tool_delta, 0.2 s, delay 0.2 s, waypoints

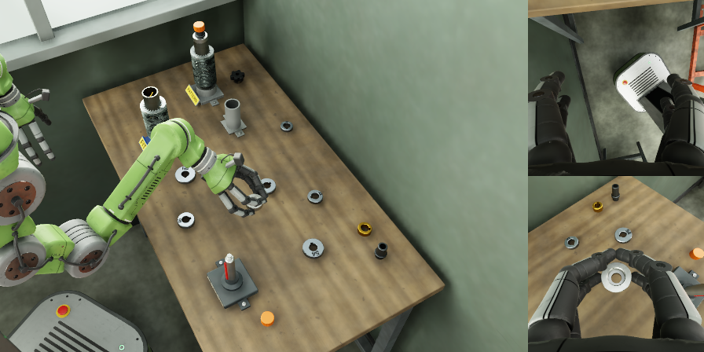R -19 1013 725, 73 66 -17, -23 0 -97, 0, tips 19 -6 146, 18 7 146, -18 28 146, -18 -28 146. L -593 1035 934, 22 97 -3, 34 -11 -94, 126, tips 18 74 147, 18 -74 147, -18 -74 147, -18 74 147. Camera 1934, 0 79 62, 100 0 0

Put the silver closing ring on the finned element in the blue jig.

R465410392539500465501t500502499i500496498m500496499r500505499 L500500500500500499500
